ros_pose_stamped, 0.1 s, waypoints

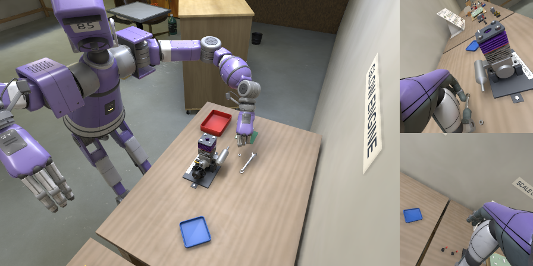R 447 -381 384, 0 0 -100, 100 0 0, 96, tips 15 -12 123, 21 106 124, 4 106 125, -13 107 122. L 565 237 85, 0 0 -100, -50 87 0, 8, tips 18 -31 106, 18 -63 108, 6 -43 74, -10 -40 66. Base. Camera 876 -425 796, -46 58 -68, 79 61 -1
right_pose: {position: {x: 0.4470, y: -0.3809, z: 0.3843}, orientation: {x: 0.707, y: 0.707, z: 0.000, w: 0.000}}
right_gripper: {position: 0.0960}
right_thumb: {thumb_x: 0.0149, thumb_y: -0.0120, thumb_z: 0.1231}
right_index: {index_x: 0.0211, index_y: 0.1056, index_z: 0.1242}
right_middle: {middle_x: 0.0039, middle_y: 0.1063, middle_z: 0.1253}
right_ring: {ring_x: -0.0125, ring_y: 0.1067, ring_z: 0.1216}
left_pose: {position: {x: 0.5647, y: 0.2373, z: 0.0851}, orientation: {x: -0.257, y: 0.966, z: 0.002, w: 0.001}}
left_gripper: {position: 0.0078}
left_thumb: {thumb_x: 0.0176, thumb_y: -0.0306, thumb_z: 0.1065}
left_index: {index_x: 0.0177, index_y: -0.0635, index_z: 0.1082}
left_middle: {middle_x: 0.0064, middle_y: -0.0433, middle_z: 0.0738}
left_ring: {ring_x: -0.0101, ring_y: -0.0402, ring_z: 0.0658}
base: {forward: 0.0000, left: 0.0000, turn_left: 0.000}

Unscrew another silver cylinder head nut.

right_pose: {position: {x: 0.4471, y: -0.3811, z: 0.3838}, orientation: {x: 0.707, y: 0.707, z: 0.000, w: 0.000}}
left_pose: {position: {x: 0.5489, y: 0.2250, z: 0.1551}, orientation: {x: 0.164, y: 0.986, z: 0.000, w: 0.003}}
left_gripper: {position: 0.0079}
left_thumb: {thumb_x: 0.0176, thumb_y: -0.0295, thumb_z: 0.1065}
left_index: {index_x: 0.0177, index_y: -0.0633, index_z: 0.1081}
left_middle: {middle_x: 0.0063, middle_y: -0.0436, middle_z: 0.0734}
left_ring: {ring_x: -0.0101, ring_y: -0.0402, ring_z: 0.0659}
base: {forward: 0.0003, left: 0.0003, turn_left: 0.001}
